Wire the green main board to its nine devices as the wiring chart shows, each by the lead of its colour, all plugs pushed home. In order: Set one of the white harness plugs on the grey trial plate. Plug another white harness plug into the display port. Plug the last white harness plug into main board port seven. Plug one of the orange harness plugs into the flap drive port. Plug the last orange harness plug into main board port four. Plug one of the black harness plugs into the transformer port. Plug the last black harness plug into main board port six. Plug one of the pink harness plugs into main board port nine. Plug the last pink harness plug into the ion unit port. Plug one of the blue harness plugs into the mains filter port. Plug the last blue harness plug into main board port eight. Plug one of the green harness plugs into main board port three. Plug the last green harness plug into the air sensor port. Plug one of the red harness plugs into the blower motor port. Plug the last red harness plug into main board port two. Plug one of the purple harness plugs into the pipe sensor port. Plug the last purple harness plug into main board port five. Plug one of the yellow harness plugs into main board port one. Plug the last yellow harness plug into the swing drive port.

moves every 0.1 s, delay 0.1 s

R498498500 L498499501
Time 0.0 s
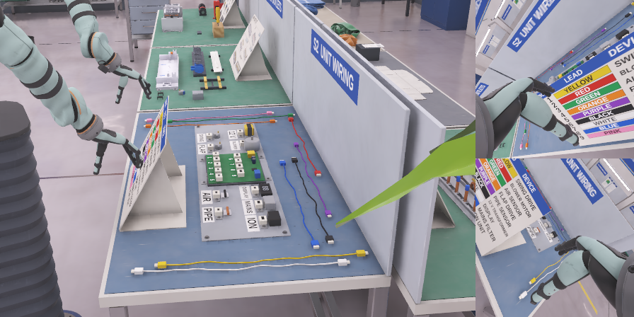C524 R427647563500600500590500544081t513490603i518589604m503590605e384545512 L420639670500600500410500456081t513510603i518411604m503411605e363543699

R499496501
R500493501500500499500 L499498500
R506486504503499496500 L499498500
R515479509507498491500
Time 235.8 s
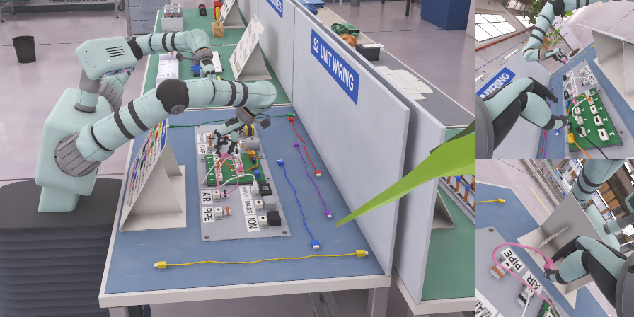C524 R493670628492600501402492483006t511527604i514554606m506538553e460614596 L477650720507598479457522588020t513483605i513438605m505463563e401626781

R514514476494525489500t503514496i501485495
R512514478496527491500t504515495i501484494
R510516480498529492500i501484495
R509516482500529494500
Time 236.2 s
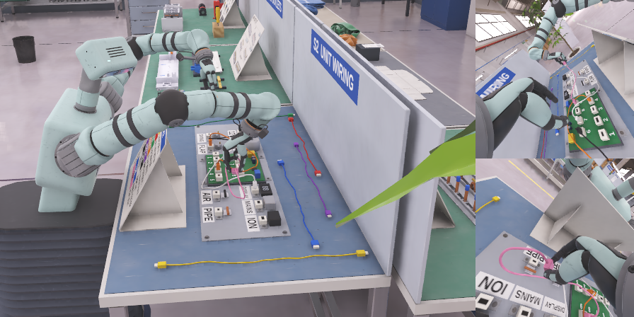C524 R500677617507599490402509520006t511527605i513554606m506538553e460617583 L477650720507598479457522588020t513483605i513438605m505463563e401626781

R508516484502530496500
R507516485503530497500
R506515486504530497500
R505516488505530499500e494509478
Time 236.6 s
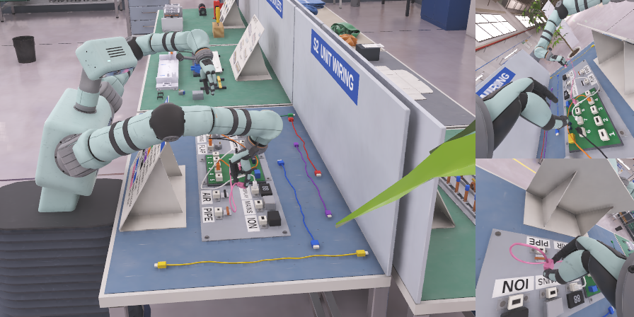C524 R505685610509599487422515560006t513527605i512554606m506538553e458622571 L477650720507598479457522588020t513483605i513438605m505463563e401626781

R505517489505529500500e495511480
R505518489506529500500e494514478
R504521490507529501500e493515478
R504522491507528502500t501515495e493515480
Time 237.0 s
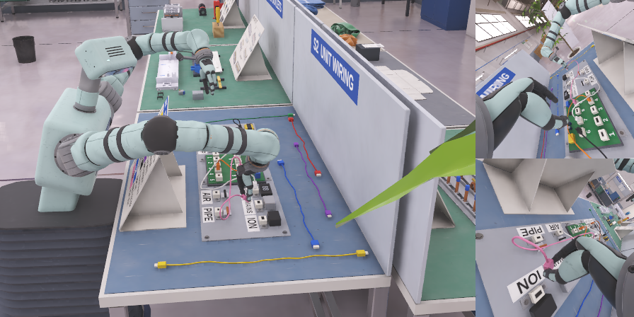C524 R507692606505599491451511587006t513527605i512554606m506538553e455626560 L477650720507598479457522588020t513483605i513438605m505463563e401626781

R504520493506522501500e497513487
R503518495504514501500
R501511498502507500500
R500504500501503500500t501513496i503486496
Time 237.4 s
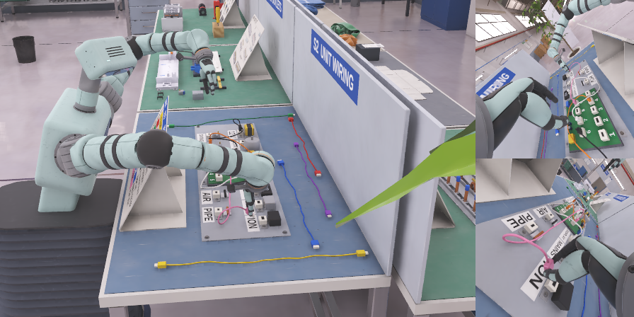C524 R510703603500600499488501599006t512527605i512554606m506538553e453631554 L477650720507598480457522588020t513483605i513438605m505463563e401625781

R499500500t500508497i501490497
Rt500507498i501491498
Rt500508498m500500501
Ri501492498
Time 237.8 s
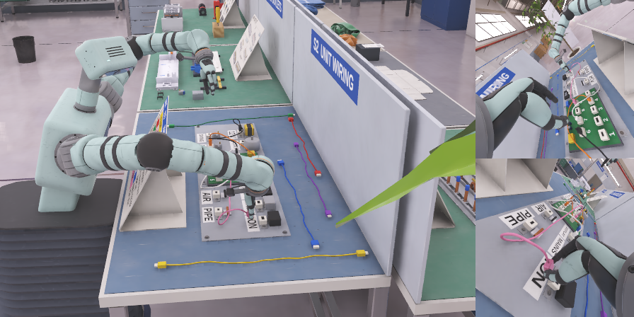C524 R510704603500600500491500600007t512526604i512554606m506538553e453632553 L477650720507598480457521588020t513483605i513438605m505463563e401625781

Rt501509498
hold
hold
R501501501
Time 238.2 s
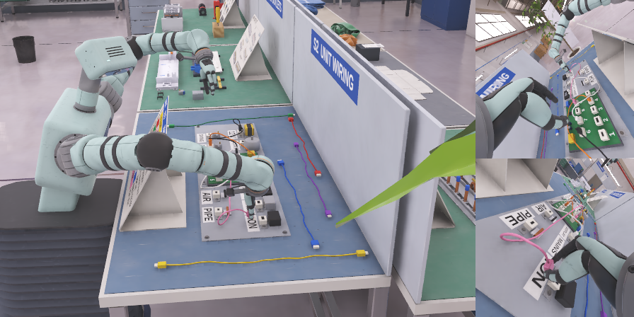C524 R510704603500600500491500600007t512527605i512555606m506538554e453632553 L477650720507598480457521588020t513483605i513438605m505463563e401625781

R503503503
R506502503
R507500501
R507497501
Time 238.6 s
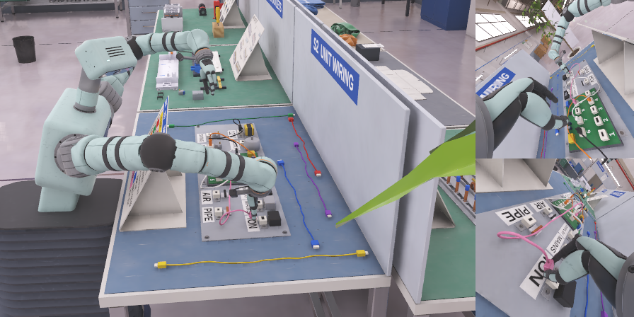C524 R512706604500600500491500600007t512527605i512555606m506538554e455633555 L477650720507598480457521588020t513483605i513438605m505463563e401625781

R507494501
R507494501i502491497m500500501
R507496500i501491498
R506498500
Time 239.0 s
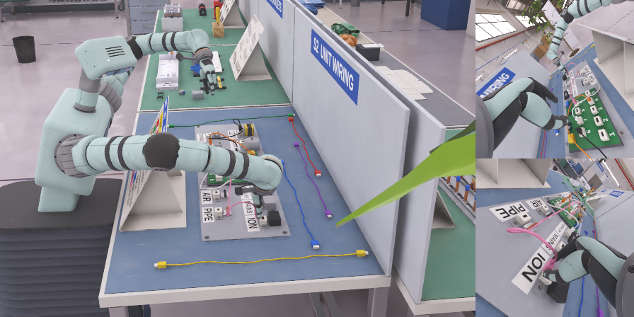C524 R515704604500600500490500600007t512527605i513555606m506538554e457634557 L477650720507598480457521588020t513483605i513438605m505463563e401625781

R504499500i501492498
Rt501508498i502491498
R500498500
R499496500
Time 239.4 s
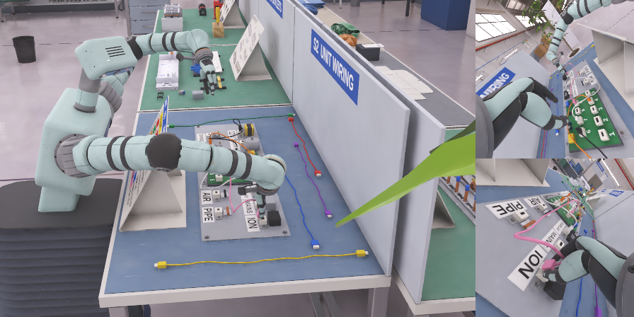C524 R517704604500600500491500600007t513527605i513555606m506538555e458635559 L477650720507598480457521588020t513483605i513438605m505463563e401625781

R499494500
R499493499
R500494499
R502496500
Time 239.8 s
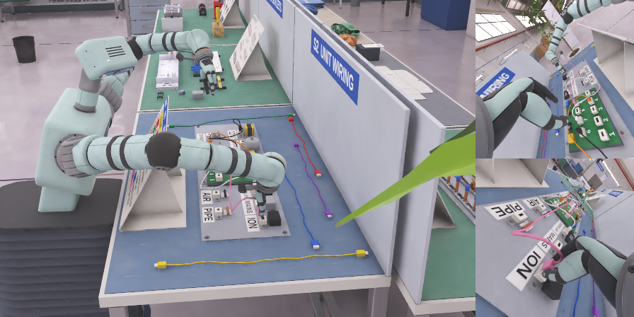C524 R518702604500600500491500600007t513527605i513555606m506538555e457634559 L477650720507598480457521588020t513483605i513438605m505463563e401625781

R505497501
R504498501
R501499500
hold
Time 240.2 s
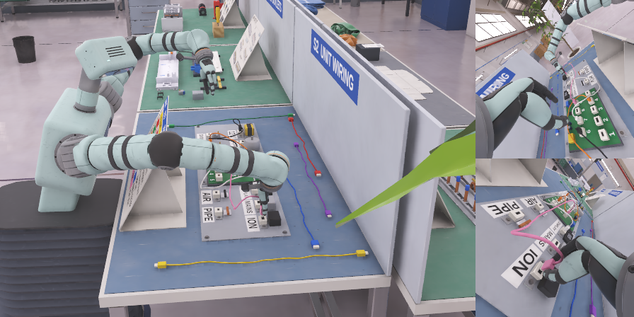C524 R520702605500600500491500600007t513527605i513555606m506538555e459635560 L477650720507598480457521588020t513483605i513438605m505463563e401625781

hold
hold
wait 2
R499499499500500496500
R498500499500500492500
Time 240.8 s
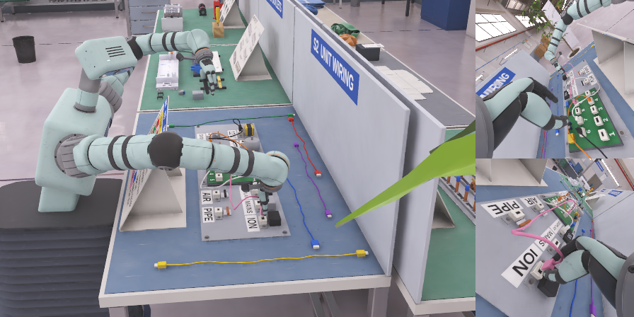C524 R520702604501600500491500600007t513527605i513555606m506538555e459635560 L477650720507598479457521588020t513483605i513438605m505463563e401625781

R497500499501500491500
R497499498501500491500
R497500499
R498502500
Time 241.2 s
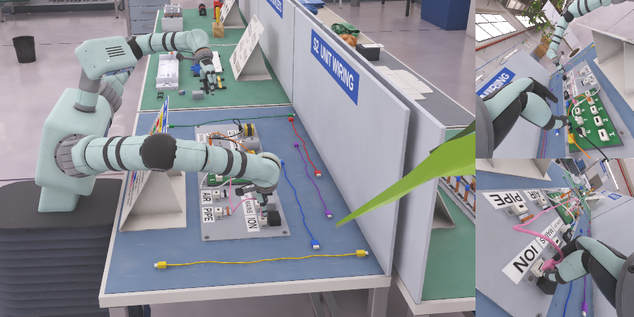C524 R520703604514599501491501600007t513527605i513555606m506538555e455634555 L477650720507598479457522588020t513483605i513438605m505463563e401625781

R499503500
R499502500
Rt501509498i501490497
Rt502510497i501488496
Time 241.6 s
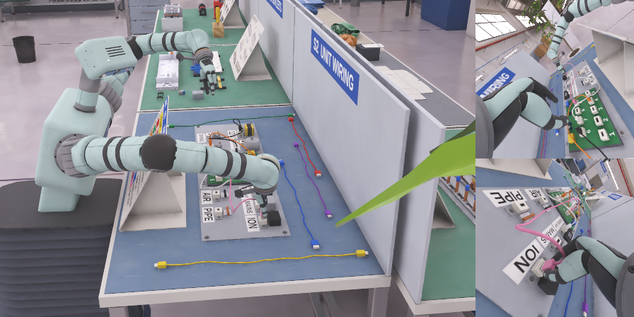C524 R520704604514599501491500600007t512527605i513555606m506538555e455634555 L477650720507598479457522588020t513483605i513438605m505463563e401625781

Rt502512497i501487496m500500499
Rt502514496i502487496
Rt503518494i503483494
R499503499t504529488i505473488
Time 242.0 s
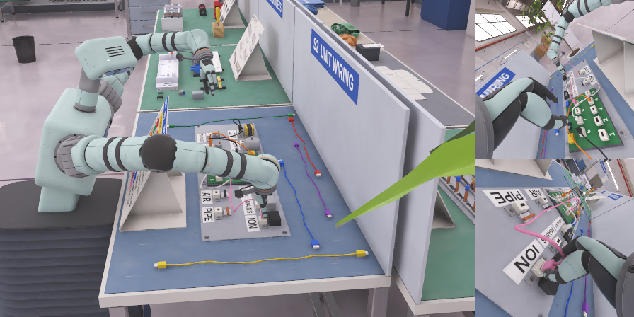C524 R520704604514599501491500600007t512526605i513554606m506538554e455634555 L477650720507598480457521588020t513483605i513438605m505463563e401625781

R499505500500501500500t506536481i507466481
R498506500500505500500t505535481i507465480
R498507500500507500500m499500499
R497506500500501500500
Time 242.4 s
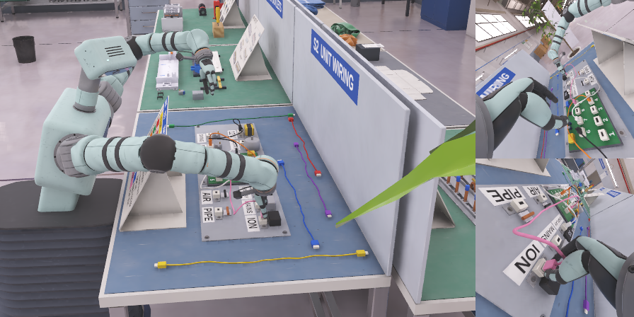C524 R519705604514599500496500600005t511528604i513553605m506538554e455634555 L477650720507598479457522588020t513483605i513438605m505463563e401625781

R497506499500493500500
R499507498500489501500
R500507498500490501500
R501507499500498501500
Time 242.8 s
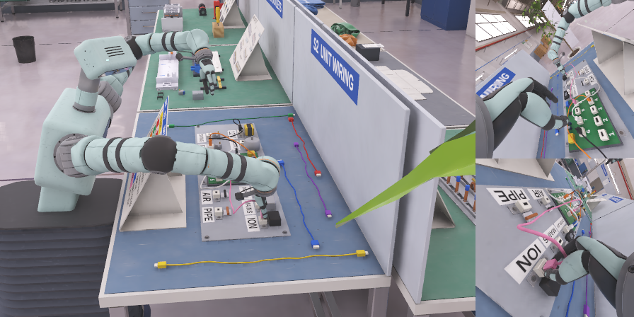C524 R519705604514599502486500599005t512528604i513554606m505538553e456636555 L477650720507598479457522588020t513483605i513438605m505463563e402625781

R501507500500506501500
R499506500500507500500
R497505500500505500500
R497506500500501500500
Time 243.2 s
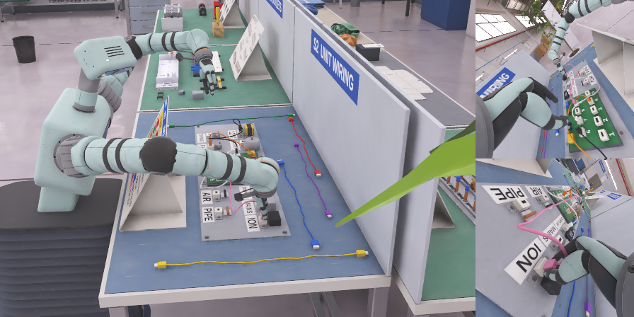C524 R520706604514599501492500600005t512528604i513553605m505538553e456636555 L477650720507598479457522588020t513483605i513438605m505463563e402625781

R498506499499498500500
R499507499499497501500
hold
hold
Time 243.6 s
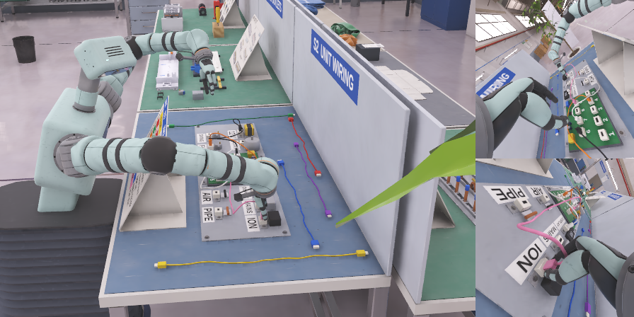C524 R519706604514599501491500600005t512528604i513553605m505538553e455636555 L477650720507598479457522588020t513483605i513438605m505463563e402625781

hold
R500501499500500500500t505531485i506469484m500500501
R499502499t503516494i503483493m500498503
R499502499t501497499i500501499m500500505
R499499499t501490500i500508500m500499505
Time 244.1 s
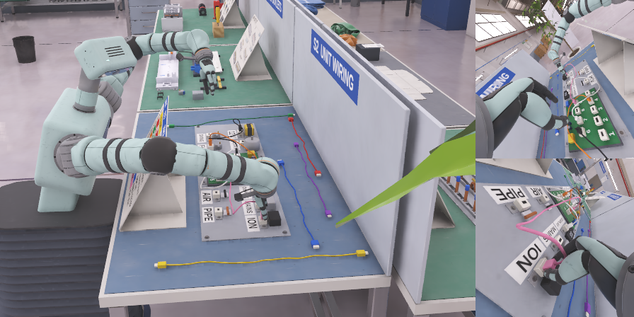C524 R520706604515599502491500600006t512527604i513553605m505537554e455636555 L477650720507598479457522588020t513483605i513438605m505463563e402625781

R501486499t501489500i500509500m500500504
R504470500502501498500t500490500i500508500m500500502
R507454502506502493500t500496500i500503500m500500502
R511444503509503488500m500500504
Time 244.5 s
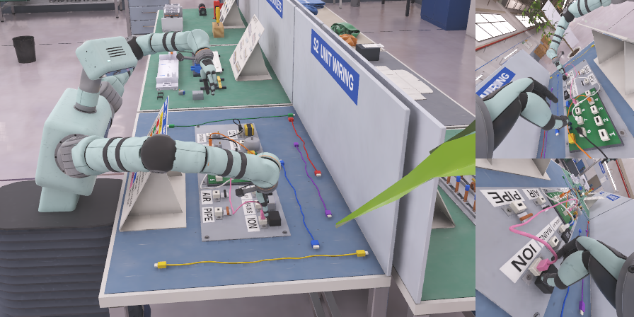C524 R521700604516599503491499600019t513517604i513562605m505536559e454633554 L478650720507598480457521588020t513483605i513438605m505463563e401625781

R515442503513506483500i500499500m500500503
R519445503517508479500i500499500
R522450502518509477500
R525455501518511477500
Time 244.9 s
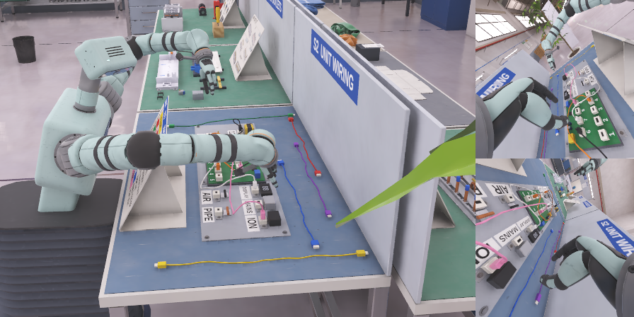C524 R528676606540590518497481598021t513516604i513562605m505536562e447630548 L477650720507598479457522588020t513483605i513438605m505463563e401625781

R526459499519513478500
R528463496519515478500
R531468491517518480500
R532473486516521483500
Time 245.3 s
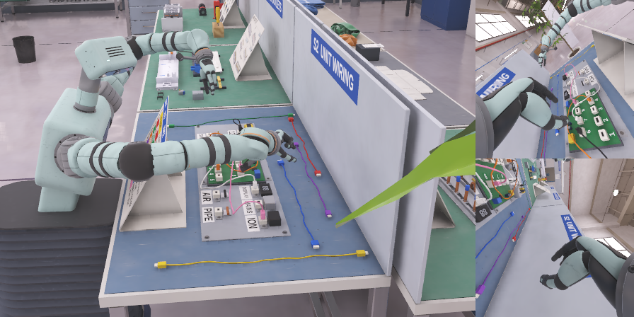C524 R541657606570565529504455589021t513516604i513562605m505536562e444635543 L477650720507598480457522588020t513483605i513438605m505463563e401625781

R532482480515525487500
R530493474513528493500
R523506472509530500500
R517518473505530506500
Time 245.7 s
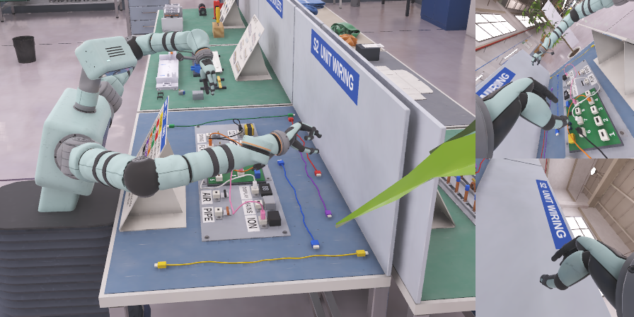C524 R555648599587547516520437575021t513516604i513562605m505536562e447644542 L477650720507598480457521588020t513483605i513438605m505463563e401625781

R510527477502529511500e508493510
R503534480499528516500
R498540483497526520500
R494544488496524522500
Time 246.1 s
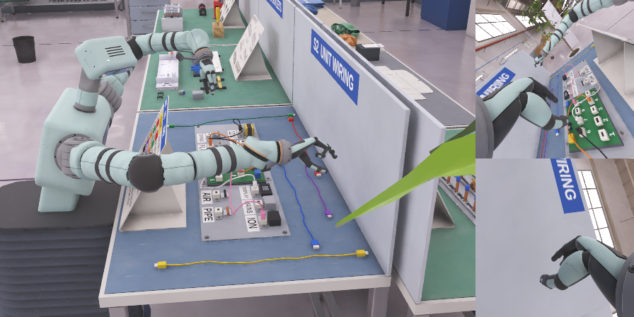C524 R561659586578559478561439552020t513516604i513562605m505536562e449641545 L477650720507598480457521588020t513483605i513438605m505463563e401625781

R491548492496522523500
R489550496495521525500
R488551499495520527500
R488551502496517526500e524510536
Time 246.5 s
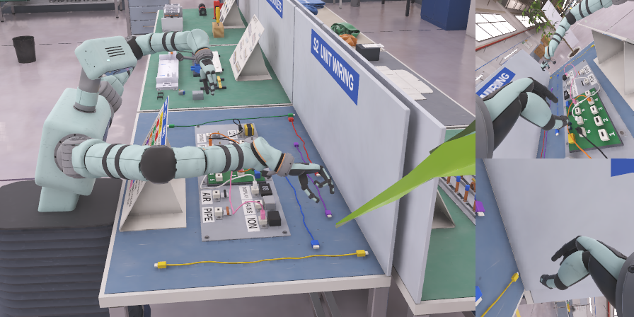C524 R558681581543578454590467529020t513516604i513562605m505536562e456640554 L477650720507598480457521588020t513483605i513438605m505463563e401625781

R490543502497513520500
R492530501498508514500
R495517500499504508500
R497506499
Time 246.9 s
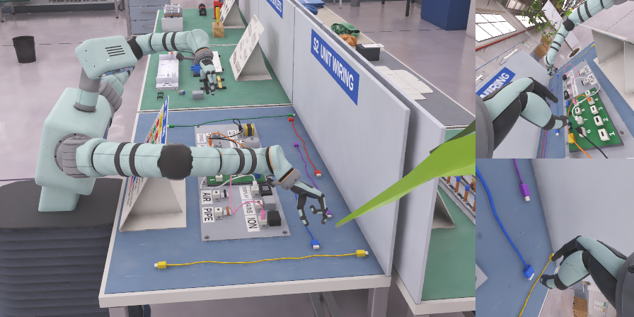C524 R553698581510583445599495512020t513516604i513562605m505536562e463645565 L477650720507598480457521588020t513483605i513438605m505463563e401625781

R498501500
hold
hold
hold
hold
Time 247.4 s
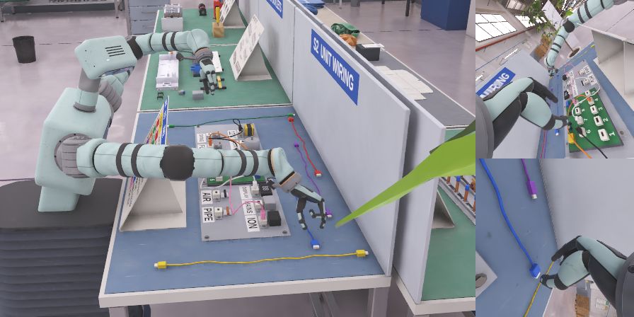C524 R552701581505583445600500510020t513516604i513562605m505536562e464646566 L477650720507598479457522588020t513483605i513438605m505463563e401625781

R499507497
R500514494500501500500
R500517492
R500517491
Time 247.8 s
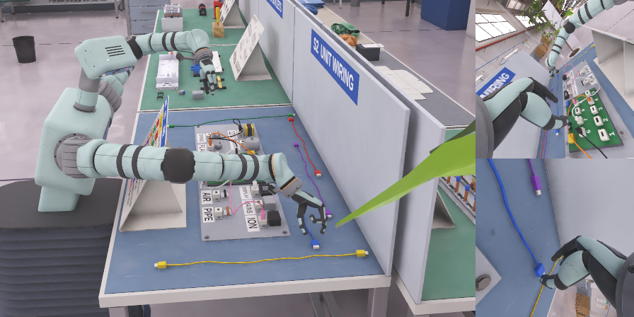C524 R553706579505583445600500509020t513516604i513562605m505536562e464647566 L477650720507598480457522588020t513483605i513438605m505463563e401625781

R499513492
R498509494
R499504497
hold
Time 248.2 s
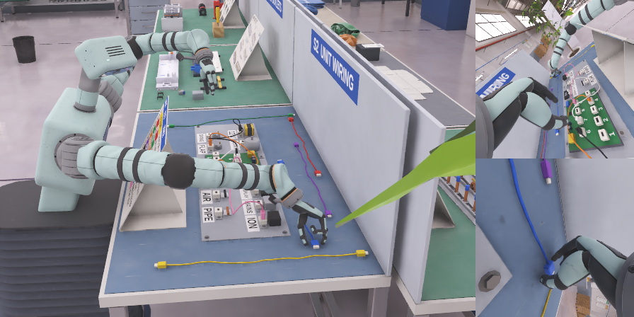C524 R553711576505583445600500509020t513516604i513562605m505536562e464651565 L477650720507598480457522588020t513483605i513438605m505463563e401625781

Rt500504500i500496500
Rt501510499i501490499m500500498
Rt501516497i502485497m500500497
Ri502485496
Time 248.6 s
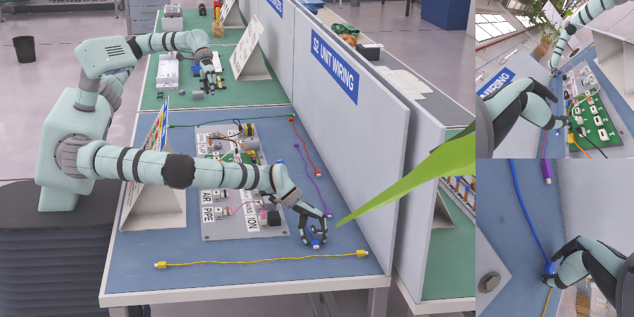C524 R553711576505583445600500509015t512521604i513559605m505536561e464651566 L477650720507598479457522588020t513483605i513438605m505463563e401625781

Rt501511498i502487497m500500497
Rt501507498m500500497
hold
Rt501508498i502488497m500500497
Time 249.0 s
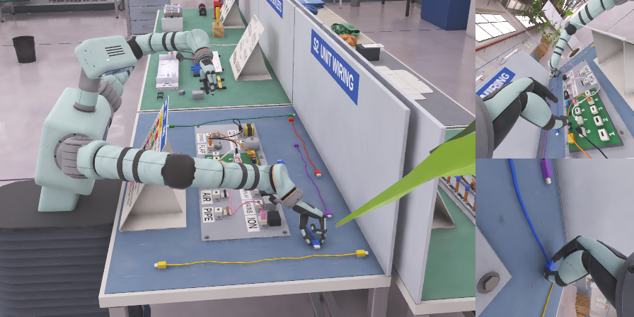C524 R553711576505583445600500509007t513527603i513555605m505536558e464651566 L477650720507598479457522588020t513483605i513438605m505463563e401625781

hold
R497498500t501509498m500500498
R497487501501498501500
R496472503502495503500t501510497i501488496m500501498
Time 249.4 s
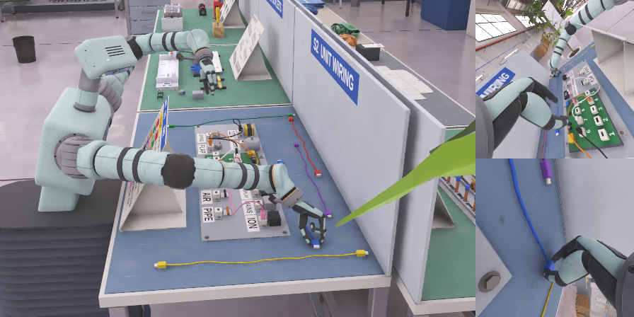C524 R553711577505583445600500509007t513526603i514554605m505536555e464651566 L477650720507598479457521588020t513483605i513438605m505463563e401625781

R491456509505489506500t500507498i500493498e493476491
R485449515508483509500t500504499i500496499
R480449521510479510500t500505499i500495499
R477453526511476511500t501507498i501493498
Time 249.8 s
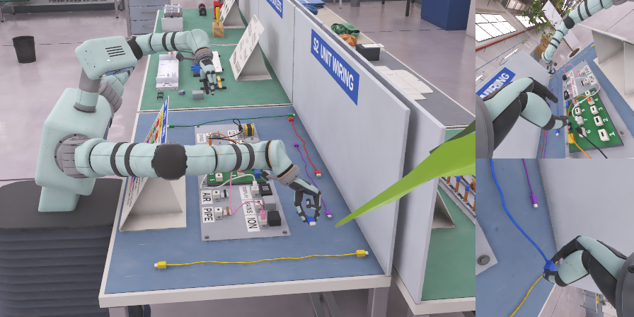C524 R549693582507588453595508529008t513525604i513554605m505537553e460642560 L477650720507598479457522588020t513483605i513438605m505463563e401625781

R473459530512474511500t501508498i501491498
R469464533511473510500t501509497i502490497
R465470536510473508500t501511497i502489497
R461476539509472507500i502489496
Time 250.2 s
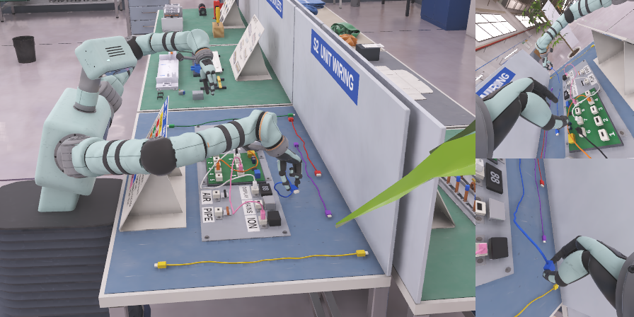C524 R537676596509595471575513565007t513526604i513554605m505537553e455635554 L477650720507598479457521588020t513483605i513438605m505463563e401625781

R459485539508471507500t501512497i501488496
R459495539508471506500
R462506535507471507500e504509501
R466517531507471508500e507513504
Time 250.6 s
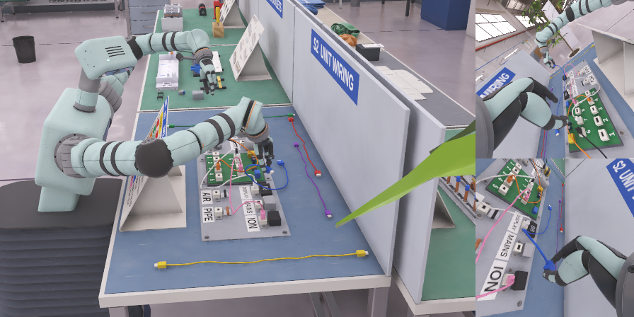C524 R522672611511598484545510589007t513526604i513553605m505537553e452635551 L477650720507598479457522588020t513483605i513438605m505463563e401625781

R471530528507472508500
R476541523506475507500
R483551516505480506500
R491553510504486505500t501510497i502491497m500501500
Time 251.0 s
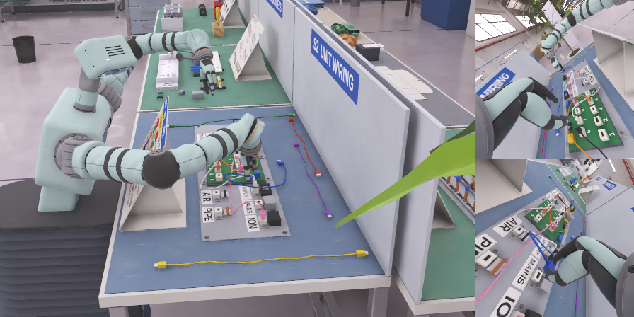C524 R508687625504600497501503600007t513526604i513553605m505537553e455643552 L477650720507598479457522588020t513483605i513438605m505463563e401625781

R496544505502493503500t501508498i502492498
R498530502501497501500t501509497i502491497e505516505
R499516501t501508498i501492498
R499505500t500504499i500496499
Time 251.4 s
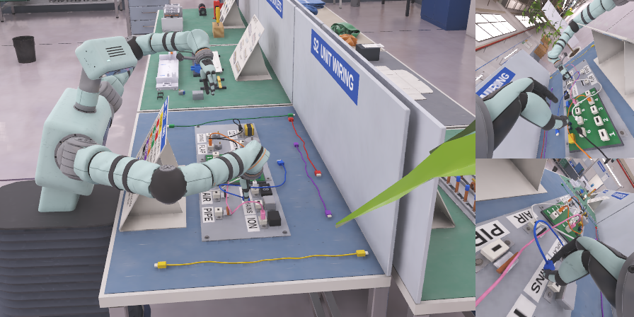C524 R507705627500600500490500600007t513526604i514553605m505538553e458655554 L477650720507598480457521588020t513483605i513438605m505463563e401625781

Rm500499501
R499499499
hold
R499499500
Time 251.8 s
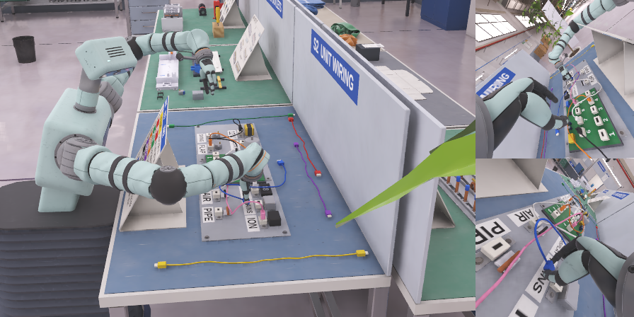C524 R507706627500600500490500600008t513526604i513554605m505537553e458655555 L477650720507598479457522588020t513483605i513438605m505463563e401626781

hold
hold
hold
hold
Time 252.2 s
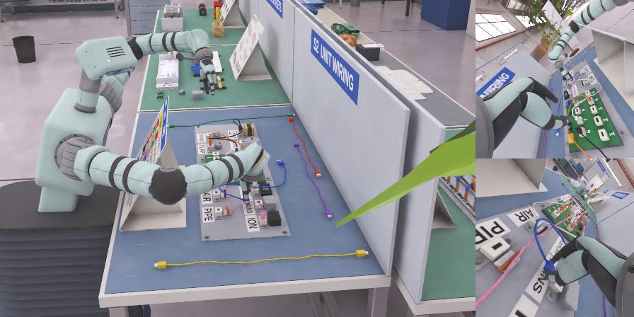C524 R507706627500600500490500600007t513526604i513554605m505537554e458655555 L477650720507598480457521588020t513483605i513438605m505463563e401626781

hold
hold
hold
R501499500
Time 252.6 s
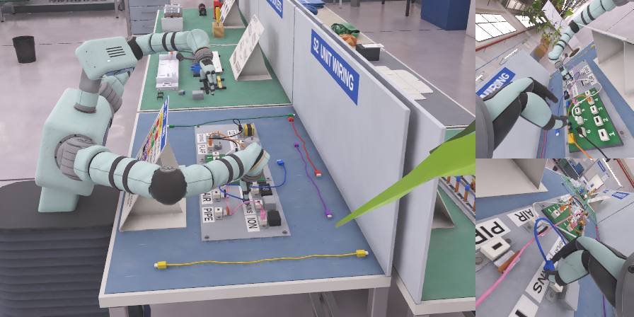C524 R507706627500600500490500600007t513526604i513554605m505537554e458655555 L477650720507598479457521588020t513483605i513438605m505463563e401626781

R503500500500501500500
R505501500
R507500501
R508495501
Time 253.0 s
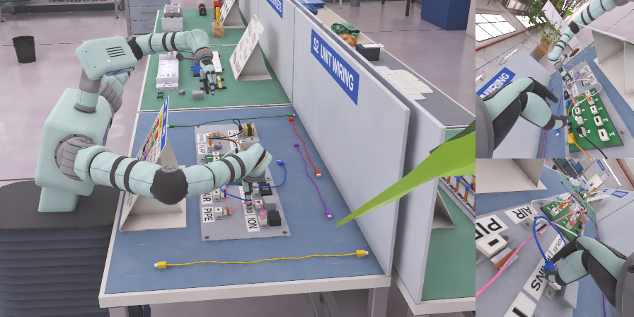C524 R509706627500600500491500600007t513526604i513554605m505537554e459656556 L477650720507598480457521588020t513483605i513438605m505463563e401626781

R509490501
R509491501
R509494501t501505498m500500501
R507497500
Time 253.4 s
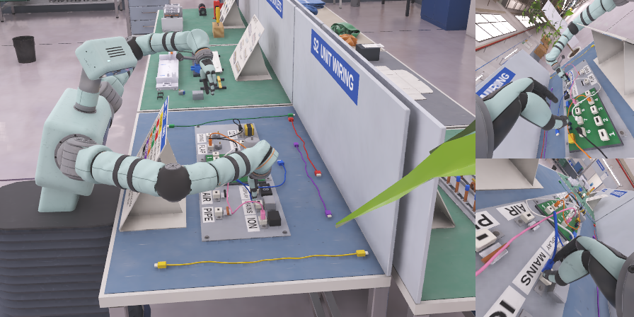C524 R513704628500600500491500600007t513526604i513554605m505537554e461656559 L477650720507598480457521588020t513483605i513438605m505463563e401626781

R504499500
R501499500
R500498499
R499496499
